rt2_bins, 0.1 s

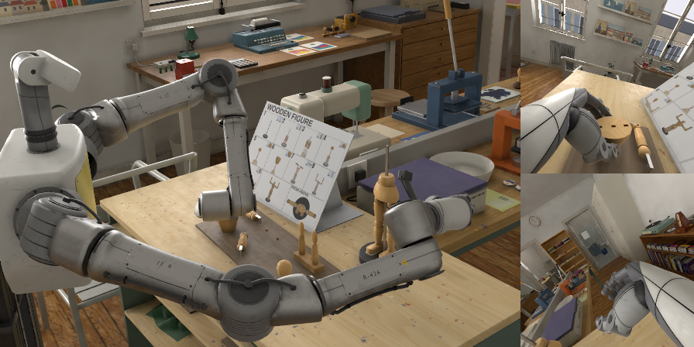R 872 -155 281, 14 91 -39, 99 -15 0, 39, tips 14 23 134, 26 78 136, 7 78 135, -11 43 71. L 452 342 64, 54 52 -66, 70 -72 0, 42, tips 14 -22 134, 26 -80 136, 7 -79 135, -11 -44 63. Base. Camera 328 -1374 939, 12 91 -40, 99 -15 -5

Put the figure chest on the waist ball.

0 128 128 128 128 128 128 160 128 128 128 128 128 128 128 128 128 128 128 128 129 127 137 128 128 126 188 128 128 128 128 128 128 128 128 128 128 128 128 128 128 128
